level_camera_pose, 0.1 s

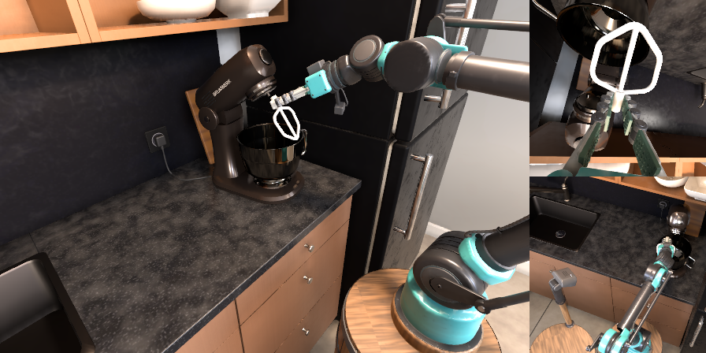R 29 220 768, -76 45 47, -52 -1 -85, 16. Camera 541, -3 51 86, 100 5 0
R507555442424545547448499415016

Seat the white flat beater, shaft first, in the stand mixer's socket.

R509557454424545547447499415000
